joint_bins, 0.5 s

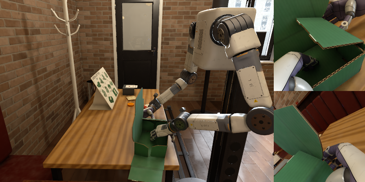R joints -3 21 -29 67 133 -49 -51, 375 -58 869, -19 96 -22, 98 21 7, 66, tips 15 8 125, 21 89 126, 4 88 125, -13 85 122, -27 86 109. L joints -20 25 -35 103 15 -30 21, 286 55 820, -10 -33 -94, -94 35 -3, 96, tips 15 8 122, 21 -106 124, 3 -105 125, -12 -108 121, -29 -104 102. Torso joints 907. Base. Camera 416 941 1413, 2 -94 -33, -100 -2 0

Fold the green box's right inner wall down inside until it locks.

129 125 126 129 125 132 129 180 127 123 128 128 131 128 128 129 128 128 128 128 128 128 128 128 128 128 128 128 128 128 254 129 128 129 128 128 128 129 127 128 128 129 128 128 128 128 128 128 128 128
